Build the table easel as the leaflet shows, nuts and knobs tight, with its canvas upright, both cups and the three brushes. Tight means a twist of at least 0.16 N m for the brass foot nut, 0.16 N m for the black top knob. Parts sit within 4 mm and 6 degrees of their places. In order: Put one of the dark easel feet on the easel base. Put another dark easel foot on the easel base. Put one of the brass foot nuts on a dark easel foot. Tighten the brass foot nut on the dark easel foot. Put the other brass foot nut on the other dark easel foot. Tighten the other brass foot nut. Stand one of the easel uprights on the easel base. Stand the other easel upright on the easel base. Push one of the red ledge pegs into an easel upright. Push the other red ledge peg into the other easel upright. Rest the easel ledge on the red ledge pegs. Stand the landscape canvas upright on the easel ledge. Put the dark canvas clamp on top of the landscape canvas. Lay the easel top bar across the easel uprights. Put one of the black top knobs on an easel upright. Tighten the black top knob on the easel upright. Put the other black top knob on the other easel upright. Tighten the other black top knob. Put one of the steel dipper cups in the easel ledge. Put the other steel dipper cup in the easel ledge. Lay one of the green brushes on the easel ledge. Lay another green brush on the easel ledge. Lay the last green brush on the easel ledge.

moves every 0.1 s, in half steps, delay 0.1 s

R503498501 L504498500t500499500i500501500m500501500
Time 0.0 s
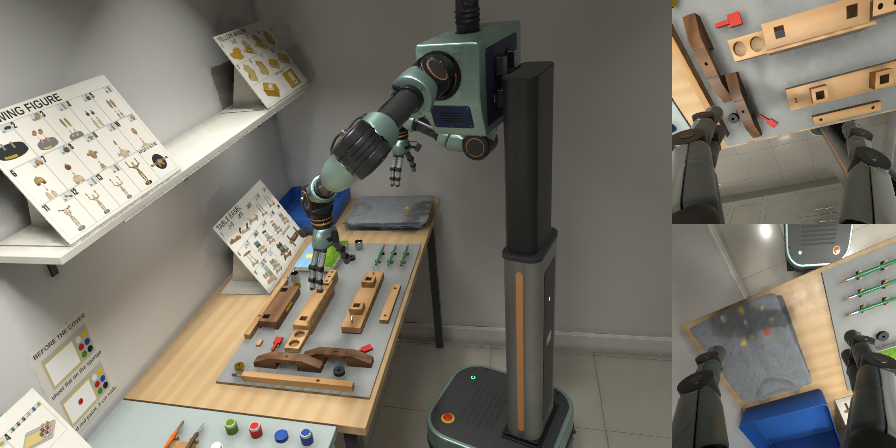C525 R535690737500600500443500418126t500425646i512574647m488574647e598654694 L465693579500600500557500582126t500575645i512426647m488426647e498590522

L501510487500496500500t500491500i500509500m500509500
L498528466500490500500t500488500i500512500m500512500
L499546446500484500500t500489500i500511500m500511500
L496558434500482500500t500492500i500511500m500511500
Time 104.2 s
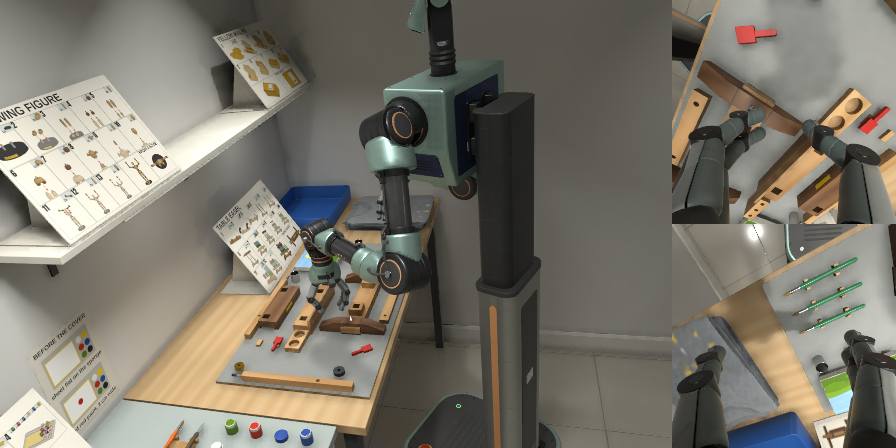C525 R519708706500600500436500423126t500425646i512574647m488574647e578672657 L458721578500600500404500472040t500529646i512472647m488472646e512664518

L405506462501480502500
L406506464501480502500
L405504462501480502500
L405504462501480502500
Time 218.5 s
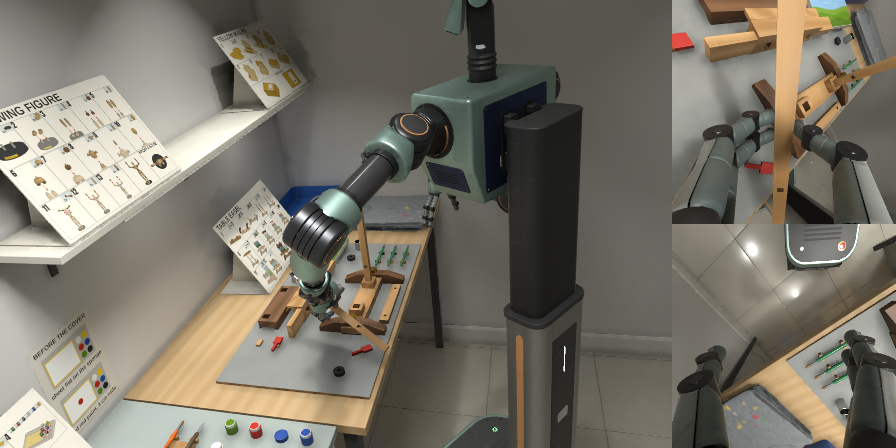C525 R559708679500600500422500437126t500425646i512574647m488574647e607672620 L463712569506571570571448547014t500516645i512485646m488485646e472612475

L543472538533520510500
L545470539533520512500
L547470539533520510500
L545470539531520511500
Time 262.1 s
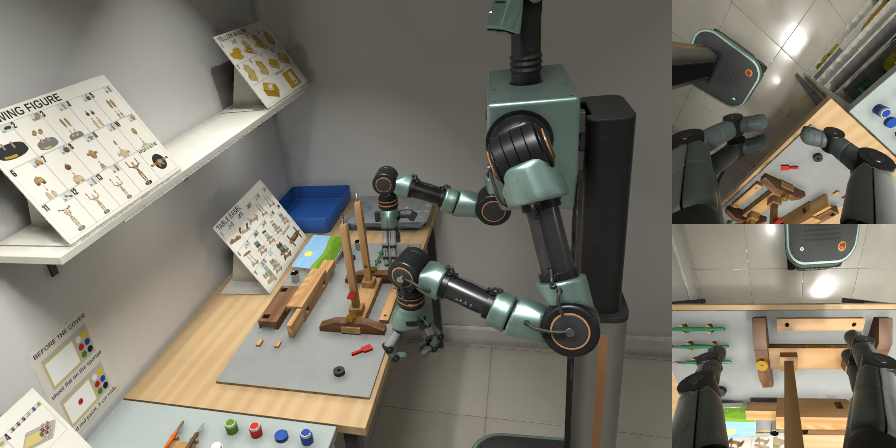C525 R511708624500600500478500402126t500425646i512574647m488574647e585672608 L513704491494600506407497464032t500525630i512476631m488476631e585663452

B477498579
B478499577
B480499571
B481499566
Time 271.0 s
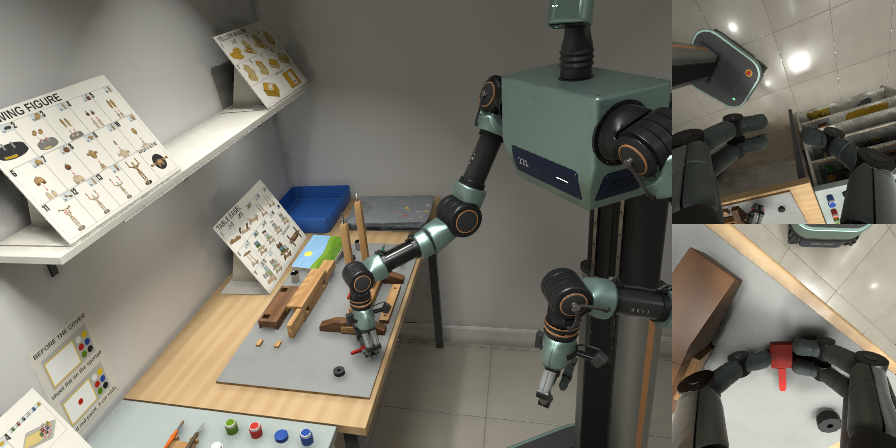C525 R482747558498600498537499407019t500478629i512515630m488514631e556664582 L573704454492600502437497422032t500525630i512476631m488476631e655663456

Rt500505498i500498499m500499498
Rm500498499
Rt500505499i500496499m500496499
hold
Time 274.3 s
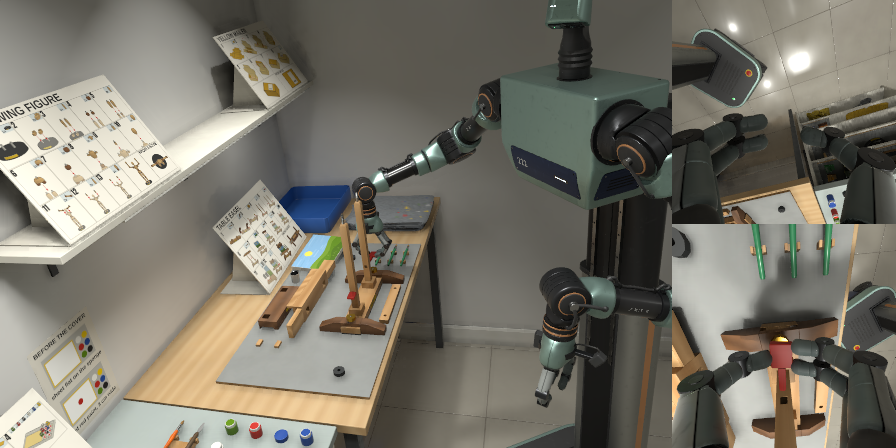C525 R495723649502600496595497469018t500480629i512515630m488514631e570641656 L573704454492600502437497422032t500525630i512476631m488476631e655663456

hold
hold
hold
hold
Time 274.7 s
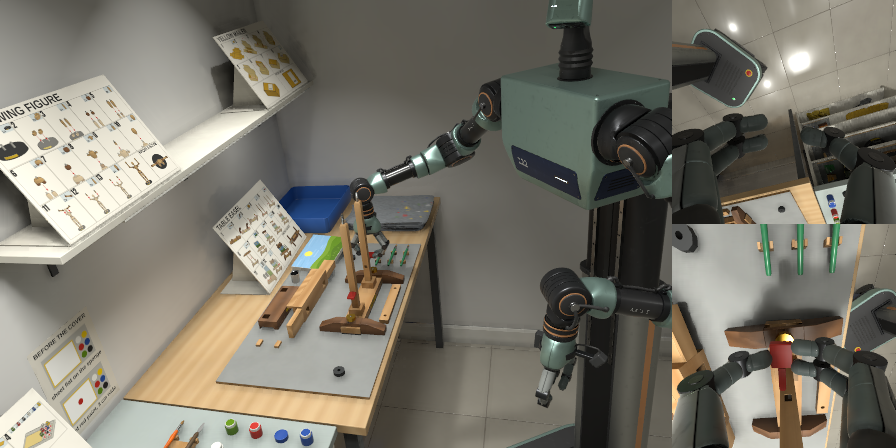C525 R494723649501600497595498470018t500480629i512515630m488514631e570642655 L573704454492600502437497422032t500525630i512476631m488476631e655663456

hold
hold
hold
hold
R504498498
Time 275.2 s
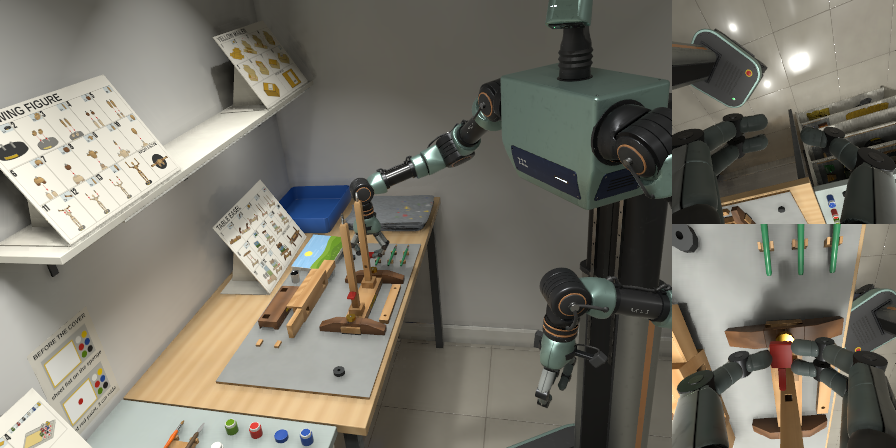C525 R494723649501600497595498470018t500480629i512515630m488514631e570642655 L573704454492600502437497422032t500525630i512476631m488476631e655663456

hold
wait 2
R505514496499496503500t500505497i500497499m500496497
R508530494498494505500
R508536492498494505500
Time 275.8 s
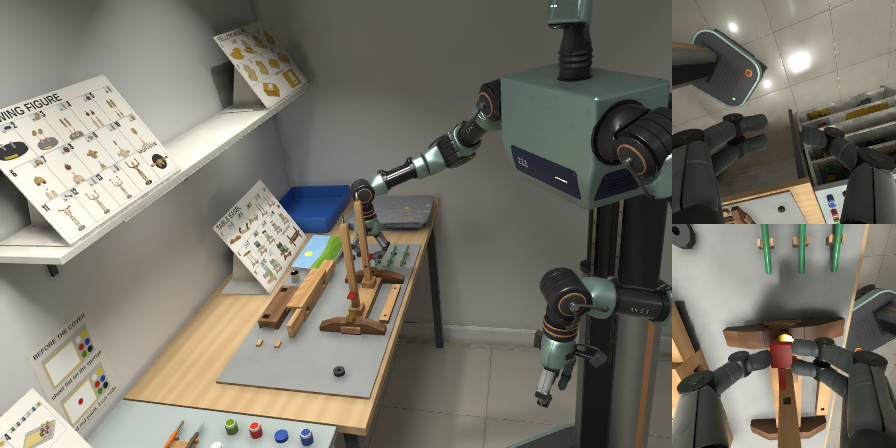C525 R495725648500600496596499471018t500480629i512515630m488514630e570643654 L573704454492600502437497422032t500525630i512476631m488476631e655663456

R503534492498496505500t500505498m500496498
R501530493
R501520493501500502500
R500510496
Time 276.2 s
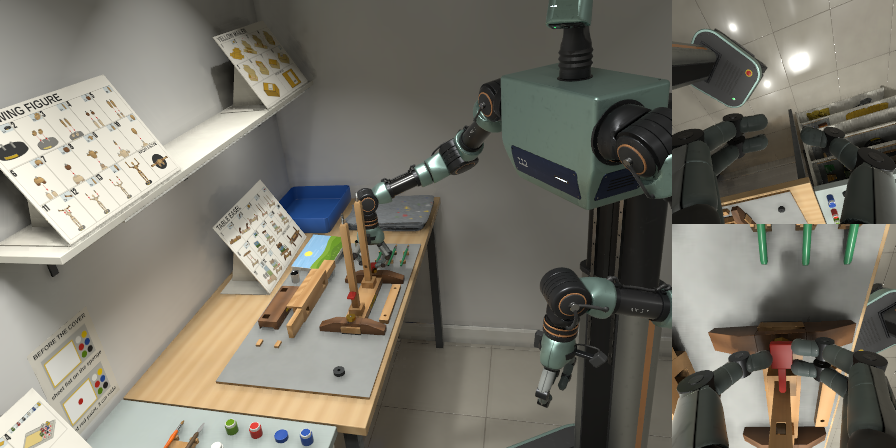C525 R495733647498600495596501473017t500480629i512515630m488514630e571647651 L573704454492600502437497422032t500525630i512476631m488476631e655663456

Rt500504498i500497499m500497499
Rt500501500i500499500m500499500
Rt500499500i500501500m500501500
Rt500498500i500502500m500502500
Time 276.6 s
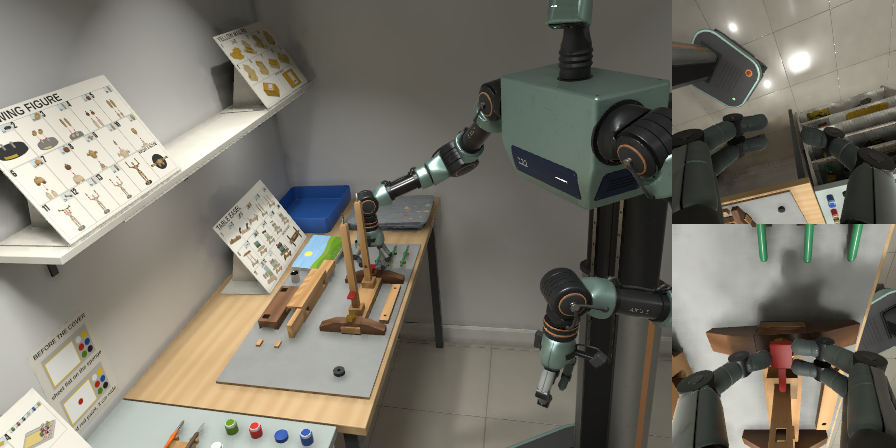C525 R495734646497600495596501473018t500479629i512515631m488515630e571648650 L573704454492600502437497422032t500525630i512476631m488476631e655663456

Rt500497500i500504500m500503500
Rm500503500
Ri500503500m500503500
Rt500501500i500502500m500503500
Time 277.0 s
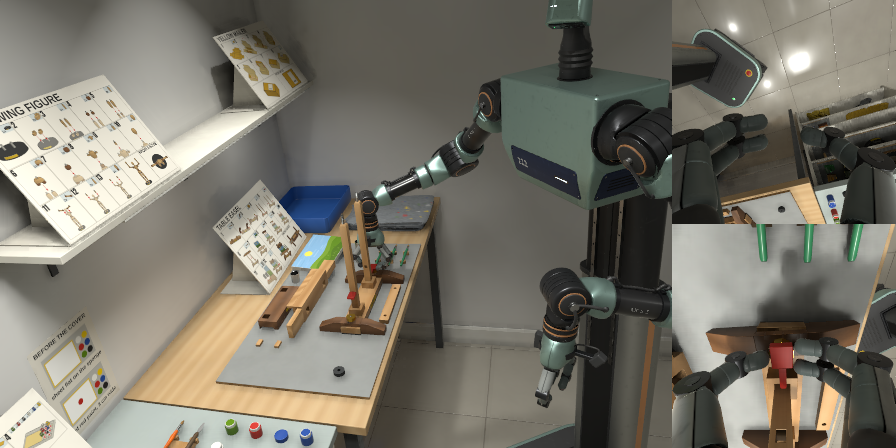C525 R495734647498600495596501473025t500476629i512519631m488518630e571648650 L573704454492600502437497422032t500525630i512476631m488476631e655663456

hold
R501500502497504497500i500501500
R499502503494508496500
hold
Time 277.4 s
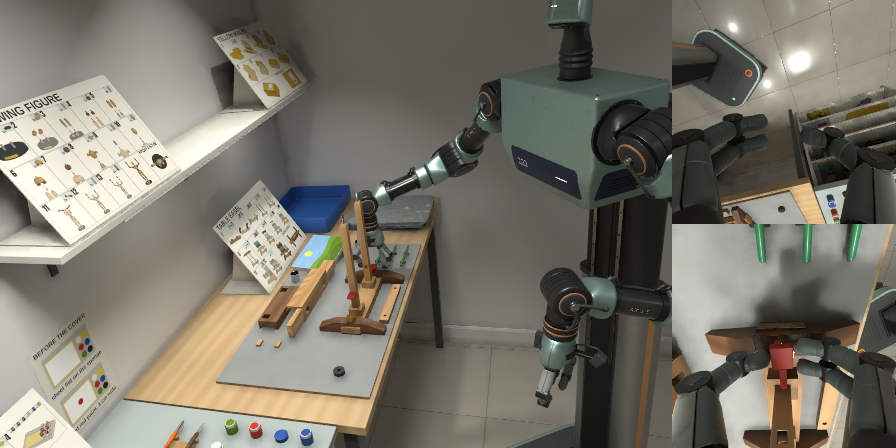C525 R495734647499600494596499472025t500478629i512520631m488520630e571648650 L573704454492600502437497422032t500525630i512476631m488476631e655663456

hold
hold
Rt500505501i500495500m500495501
hold
Ri500495500m500495500
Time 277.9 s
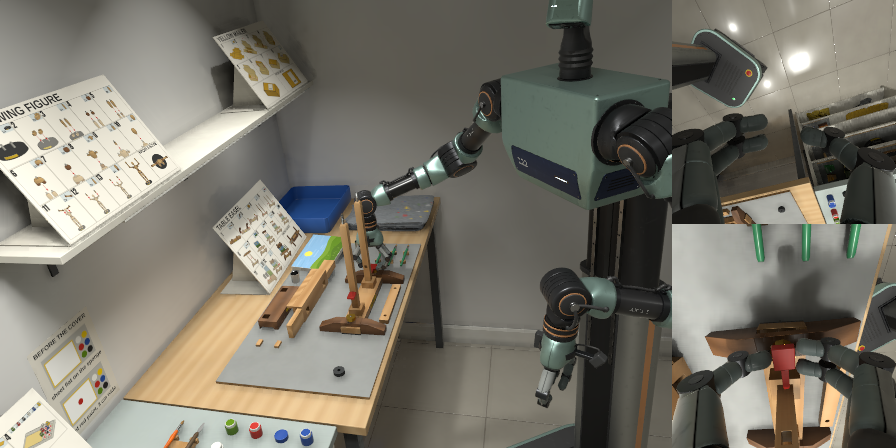C525 R494734647499600493595499470019t500481629i512518631m488518631e570648649 L573704454492600502437497422032t500525630i512476631m488476631e655663456

R503500501t500499500i500499499m500499499
Rt500500499i500498498m500498498
Rt500503498i500497498m500496498
Ri500496498m500496498
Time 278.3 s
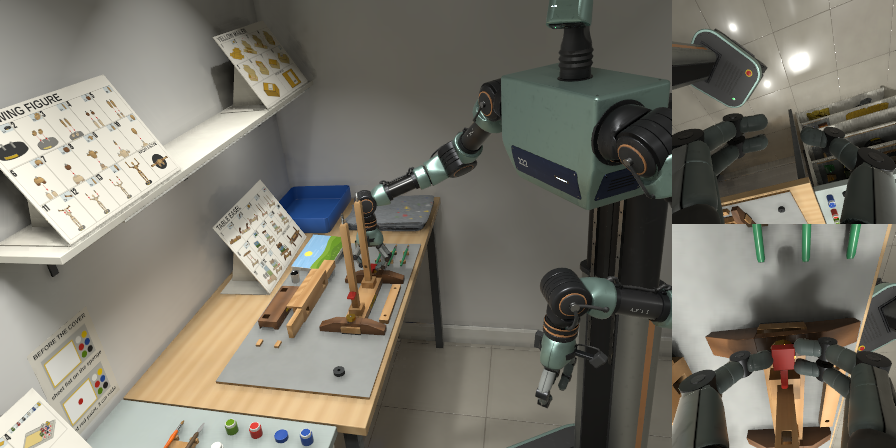C525 R494734647499600493595499470019t500481629i512517630m488517631e570648649 L573704454492600502437497422032t500525630i512476631m488476631e655663456

Rt500505498m500496498
Ri500496499
R502498499t500504499
hold
R502492499
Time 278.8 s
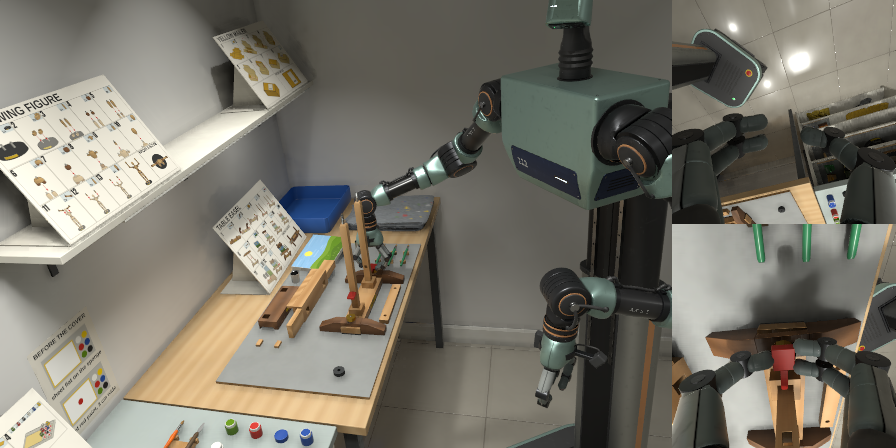C525 R494734647499600493595499470018t500482628i512517630m488516630e570648649 L573704454492600502437497422032t500525630i512476631m488476631e655663456

R501480502
R502470504499500498500
R503464503
R503462501
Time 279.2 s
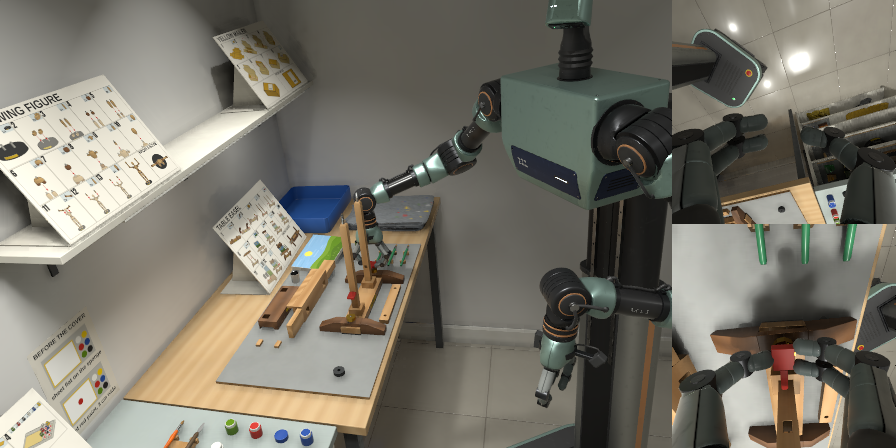C525 R494731647500600493595498470018t500482629i512517631m488516630e570646651 L573704454492600502437497422032t500525630i512476631m488476631e655663456

R503460501
R503470501
R503484501
hold
